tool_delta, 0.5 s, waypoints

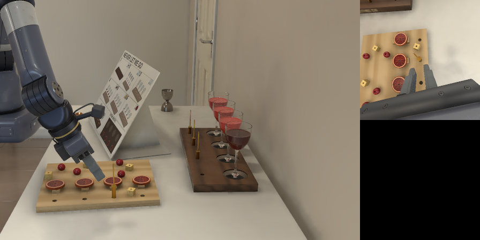R -182 440 940, 46 87 19, 39 -1 -92, 20. Base. Camera 1348, 1 31 95, 100 -3 0

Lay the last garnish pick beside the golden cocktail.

R510500520500501500500 B500500500
